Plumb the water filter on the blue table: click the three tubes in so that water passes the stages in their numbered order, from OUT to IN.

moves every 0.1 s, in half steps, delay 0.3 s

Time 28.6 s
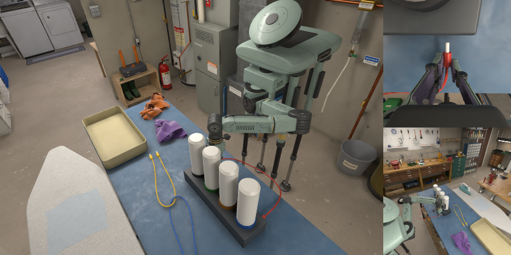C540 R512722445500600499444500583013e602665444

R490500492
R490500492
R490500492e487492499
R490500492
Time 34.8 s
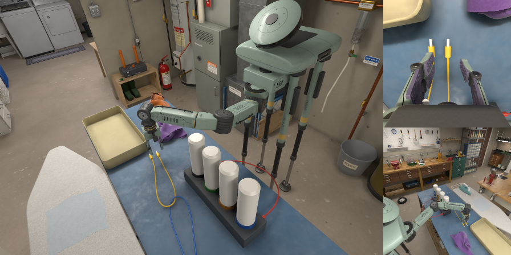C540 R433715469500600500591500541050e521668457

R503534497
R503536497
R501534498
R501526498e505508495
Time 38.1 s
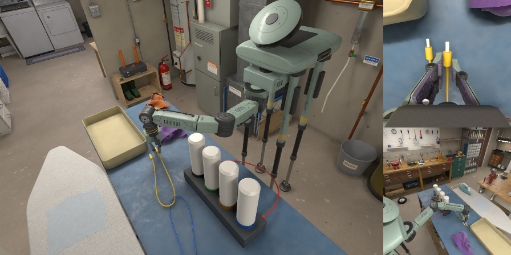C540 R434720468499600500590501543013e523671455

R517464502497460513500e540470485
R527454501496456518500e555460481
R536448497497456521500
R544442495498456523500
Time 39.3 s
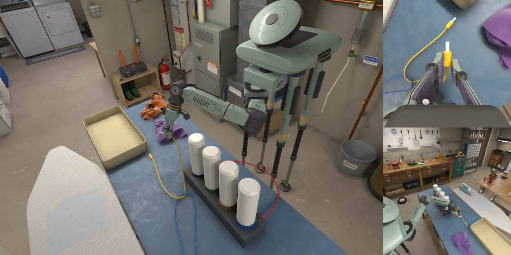C540 R455688469466593483520525595013e553659445

R530444519523456508500
R534446518525454508500
R537450513525454508500
R538456504522454507500e535476507
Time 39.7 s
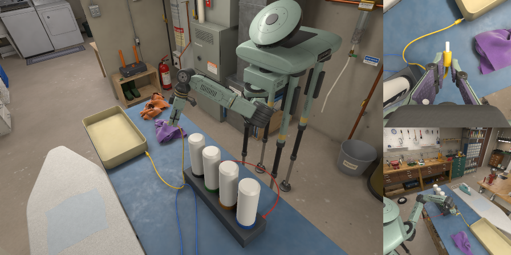C540 R462674473463592485486511598013e560653446

R543460499522454507500e530488503
R548462494522454507500e525508493
R552466484522454505500
R557468475519454503500
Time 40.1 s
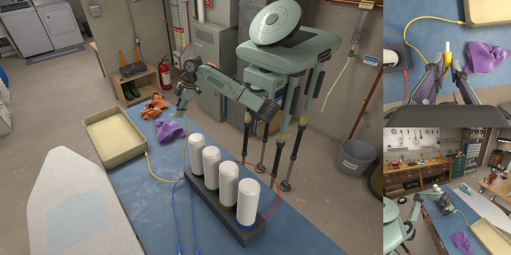C540 R471663475462592488452492587013e566648448

R564468467515456502500
R569470455509462502500
R571474446503472497500e565490510
R570482436500484492500e566488514
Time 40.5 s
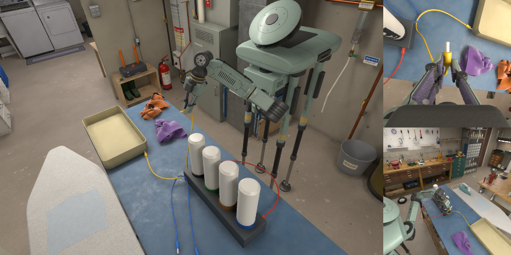C540 R483656471462592488426477563013e574648447

R569492430495494489500e554498509
R565506425492504486500e544514501
R563520424491510482500
R557538427492516479500e539518500
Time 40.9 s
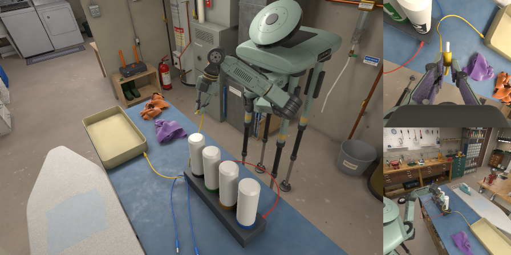C540 R498651459467593484415478549013e588646449

R549548433495520481500e545512507
R546560438499520482500e546510509
R543566441502518483500e541514508
R540570446502518483500e531528498
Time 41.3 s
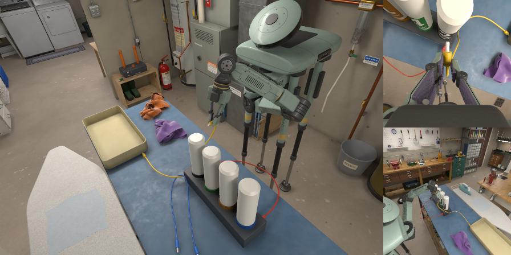C540 R512657443477596481418492557013e598650449

R538574449504518484500e526532495
R534578450507518486500e527526499
R533580452507516488500e529514507
R533582454506514490500e528522503
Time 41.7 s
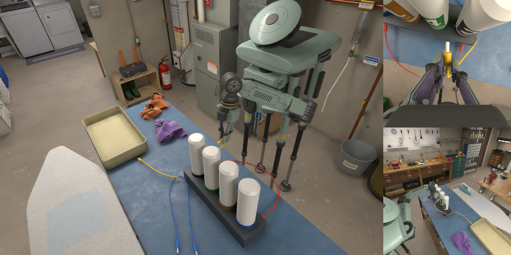C540 R521672430487598485427501568013e606655450

R533582454504512493500e521538494
R532584456507510494500e519542493
R530582457507508494500e518516504
R529578459505508495500e516512504
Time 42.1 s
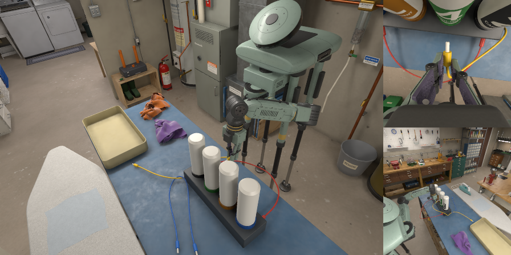C540 R529690420494599492436503577013e612660450

R526572464503506495500e512526497
R525566469503504497500e511534495
R520556472503504497500e507530496
R515544478e503520497
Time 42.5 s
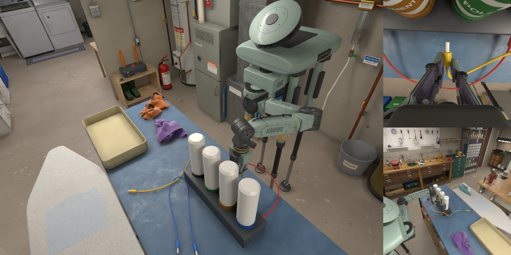C540 R535708410498600497441501581013e616666449

R512536484
R510522489500500500500
R505512495502500499500
R501506498
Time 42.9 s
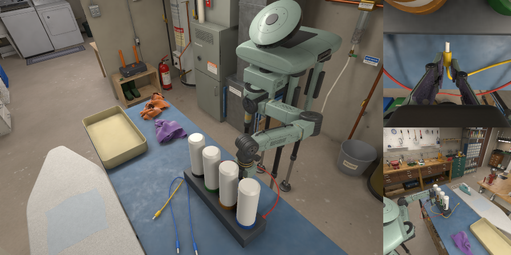C540 R539719405500600499443500582013e617672448

hold
hold
hold
R501492502498502501500
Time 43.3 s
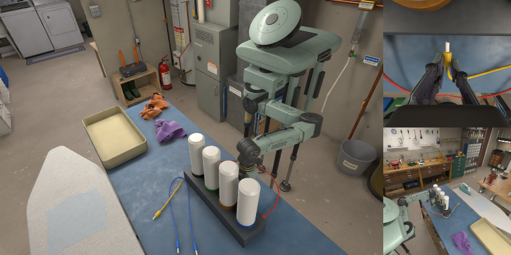C540 R540722404500600500443500582013e618674448

R502484506496502501500
R502470514492498502500
R502460522490496503500
R497446534488498503500e520468520
R490434542487498505500e516458523
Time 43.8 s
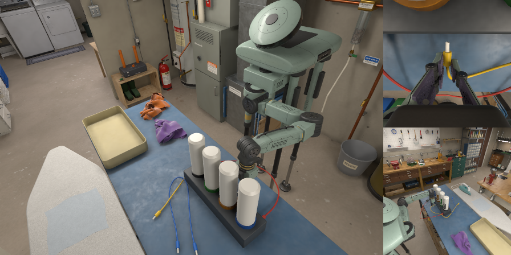C540 R540720404499600499443501582013e618674449

R482428550485498506500
R475428554483498506500
R469428556484498508500
R465428555486500510500e498462515
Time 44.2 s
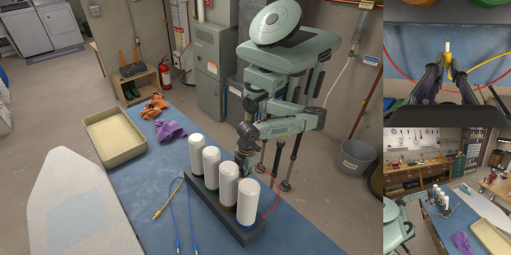C540 R539709411497599489441507581013e623667453

R460430552488502511500e491460513
R454430553488502511500e483468505
R450430552487502512500e472490487
R449432549487504514500e467492484
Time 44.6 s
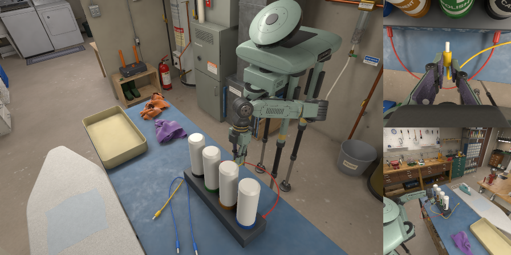C540 R533692423491597476440514579013e623659457

R448432545489504515500e463488485
R446430545489504515500e453490479
R443430542490506517500e452484484
R440430539492506517500e449482487
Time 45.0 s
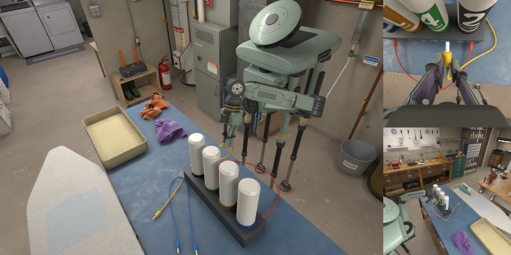C540 R522677435481592467440516578013e618654456

R439428535492506517500e440486483
R438428531490506517500e443484488
R438426524491508519500e452474500
R440422522489508520500
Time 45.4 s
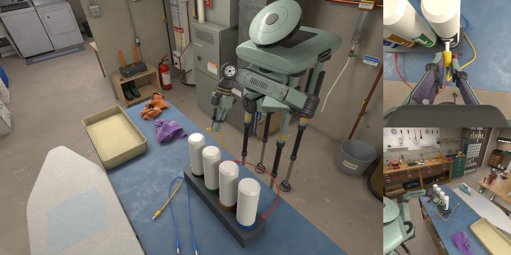C540 R510661444469587461441515579013e607650452

R442422515489508520500
R440420509489508520500e450482499
R443418505487508520500e443490494
R444418500485508521500e451488501
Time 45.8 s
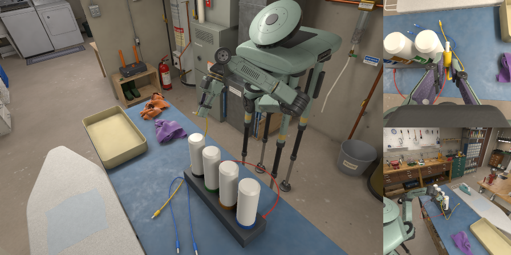C540 R496645450456579457443513581013e596645452

R447414495485506521500e444494498
R452414492482506519500e446496500
R453414485480506520500e444500498
R456414483480504520500e440504499
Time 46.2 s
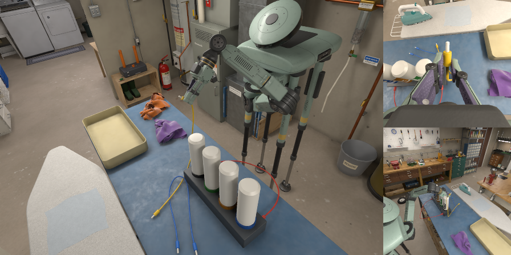C540 R483627451443567453447513584013e584641452

R458410480480504520500e440504501
R460412475478504520500e443506503
R464412472476504521500e445508504
R465412470475502521500e439510506
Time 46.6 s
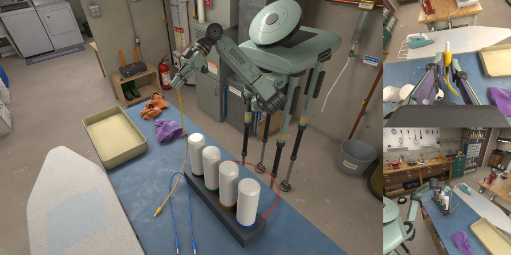C540 R473607449432552448449516584013e571640452

R467408469473500522500e432512508
R471412466474498519500e441506513
R474414463474498519500e446506516
R476412465472498520500e447506518
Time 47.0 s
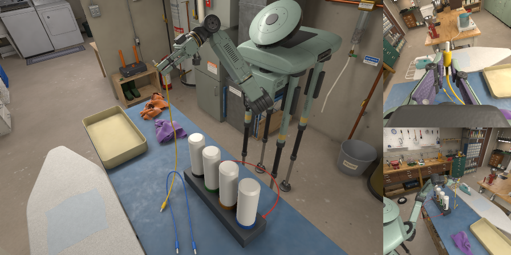C540 R465588443424533444449523583013e557641453

R478416464472498518500e463500516
R483424465474496517500e473498515
R489438472479496516500e472500513
R490452478482498511500e480500511
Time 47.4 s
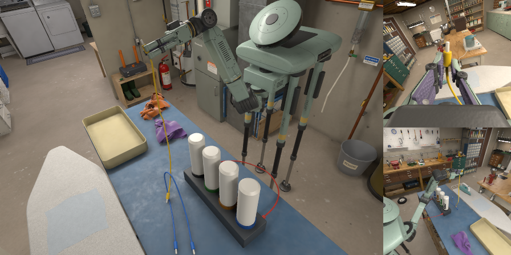C540 R459568436421512439445530578013e544642458

R492468486487498507500e493498506
R497480490493498506500
R499490498
R500498500498500501500
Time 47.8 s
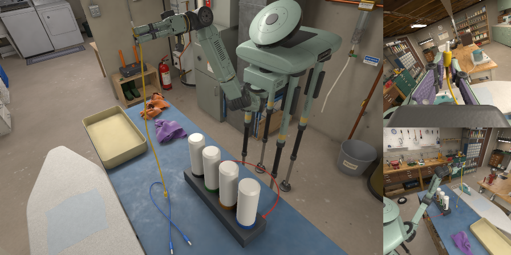C540 R455555429422495437440536572013e539640461

R500500500
hold
hold
hold
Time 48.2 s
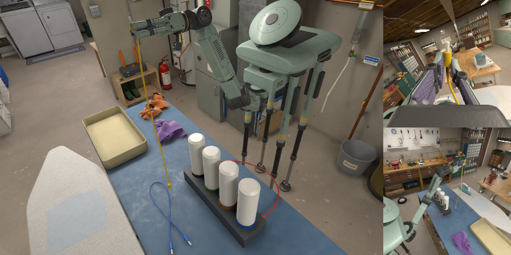C540 R455552428423491437439537570013e539640462

R500500500
hold
hold
hold
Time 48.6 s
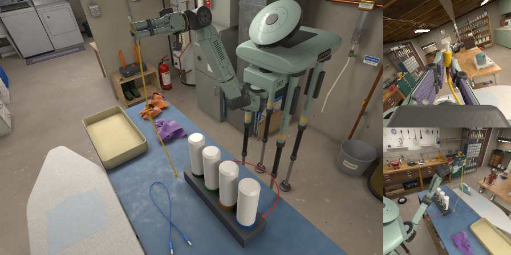C540 R455552428423491437439537570013e539640462

hold
hold
hold
hold
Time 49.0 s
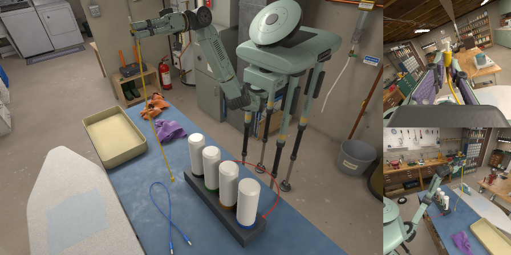C540 R455552428423491437439537570013e539640462

hold
hold
hold
hold
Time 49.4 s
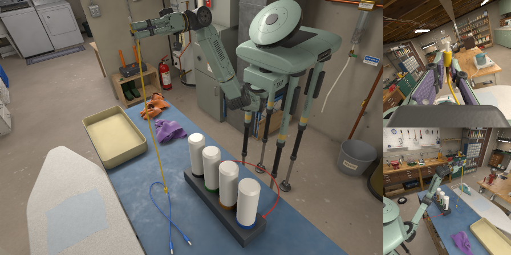C540 R455552428423491437439537570013e539640462

hold
hold
hold
hold
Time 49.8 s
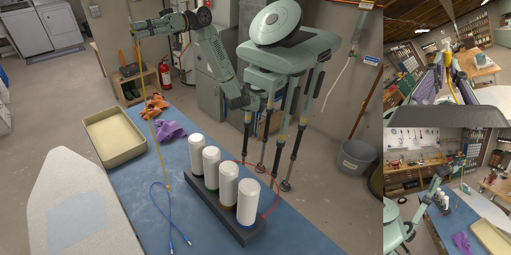C540 R455552428423491437439537570013e539640462

hold
hold
hold
hold
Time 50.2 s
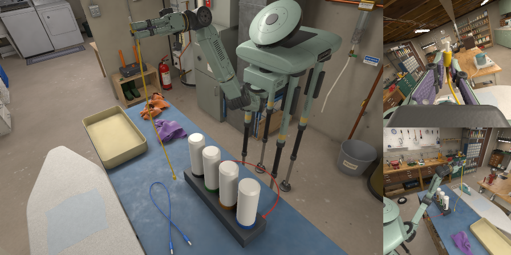C540 R455552428423491437439537570013e539640462

hold
hold
hold
hold
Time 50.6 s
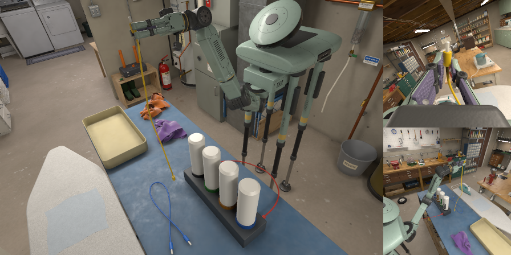C540 R455552428423491437439537570013e539640462

hold
hold
hold
hold
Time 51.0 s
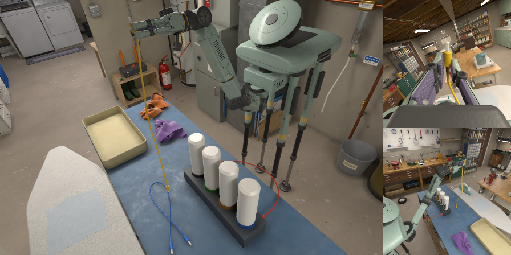C540 R455552428423491437439537570013e539640462

hold
hold
hold
hold
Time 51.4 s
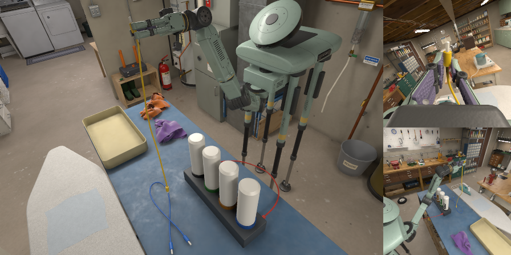C540 R455552428423491437439537570013e539640462

hold
hold
hold
hold
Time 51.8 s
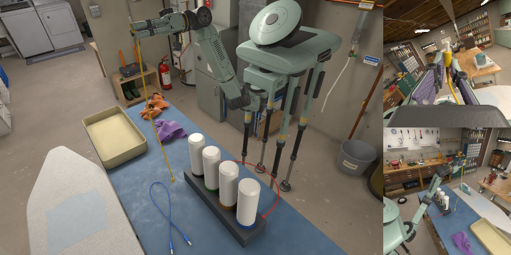C540 R455552428423491437439537570013e539640462

hold
hold
hold
hold
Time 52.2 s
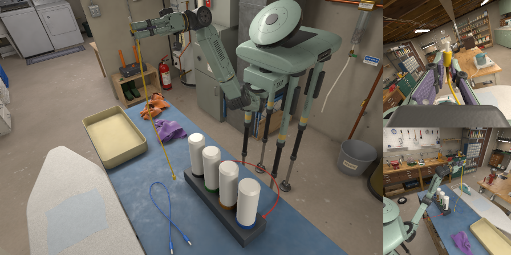C540 R455552428423491437439537570013e539640462

hold
hold
hold
hold
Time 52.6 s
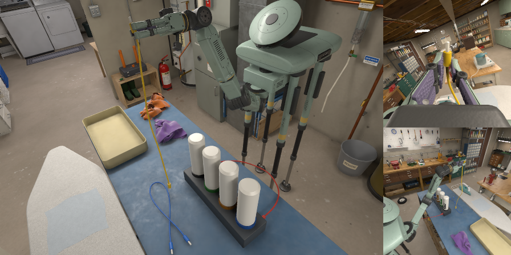C540 R455552428423491437439537570013e539640462

hold
hold
hold
hold
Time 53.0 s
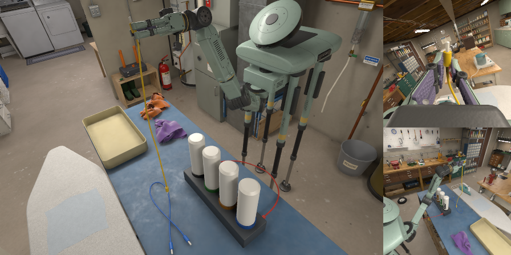C540 R455552428423491437439537570013e539640462

hold
hold
hold
hold
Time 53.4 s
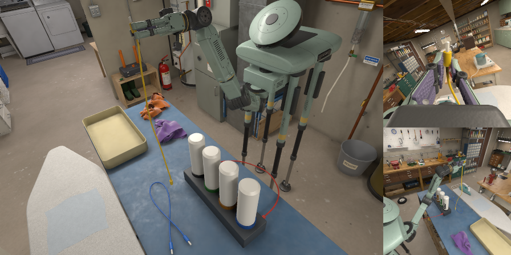C540 R455552428423491437439537570013e539640462

hold
hold
hold
hold
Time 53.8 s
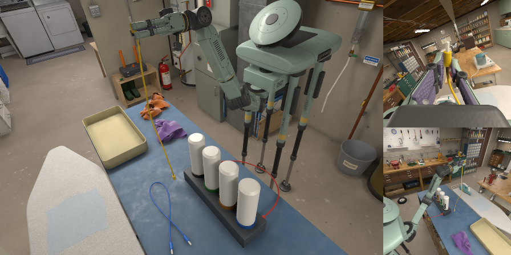C540 R455552428423491437439537570013e539640462

hold
hold
hold
hold
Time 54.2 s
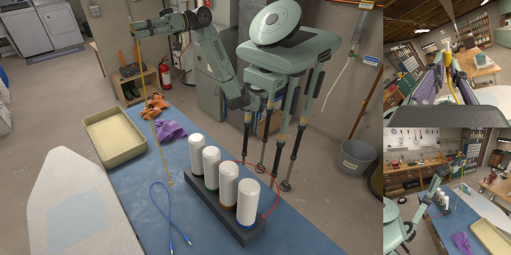C540 R455552428423491437439537570013e539640462

hold
hold
hold
hold
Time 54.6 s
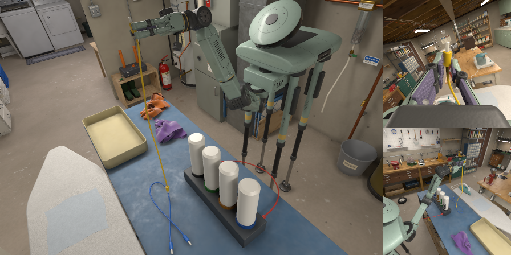C540 R455552428423491437439537570013e539640462

hold
hold
hold
R498500507501502502500
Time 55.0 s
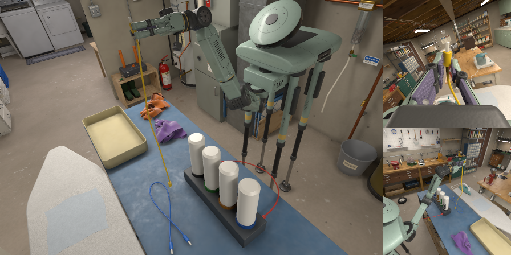C540 R455552428423491437439537570013e539640462

R493500514503504503500
R486502526507506504500
R478502541510508508500
R472500557513512511500
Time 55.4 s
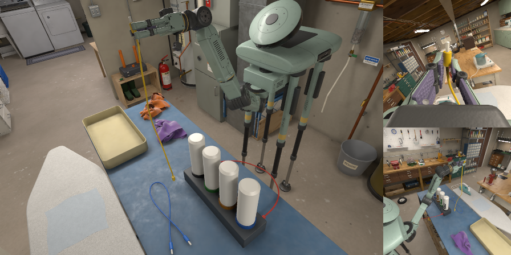C540 R455552429422491437439537570013e539640462

R466502569516516512500
R463504578520518511500
R460504585522520513500
R459504589524522512500e467502523
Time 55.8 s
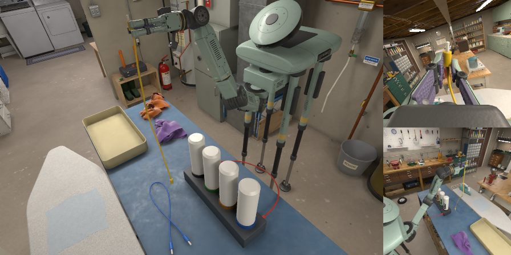C540 R450552437419491442442528577013e535641463

R463506586523522510500e469502525
R467508587525520508500e468504527
R468512591527520507500e466504529
R474518591525520502500
